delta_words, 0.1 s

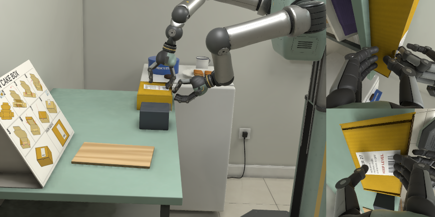R 2 465 1893, -24 97 -1, 97 24 -1, 60, tips 0 -39 145, 23 38 147, 0 39 146, -23 39 146. L 84 515 1888, -87 45 21, -46 -89 1, 11, tips 0 15 145, 23 -14 147, 0 -14 146, -23 -14 146. Base. Camera 559, 1 30 95, 100 -4 0

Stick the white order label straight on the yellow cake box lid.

R left 3 up 1 tipaway 0 open 3t500500500i500507500m500503500r500503501 L left 1 open 5t500505502i500500499m500500500r500500500 B500500500
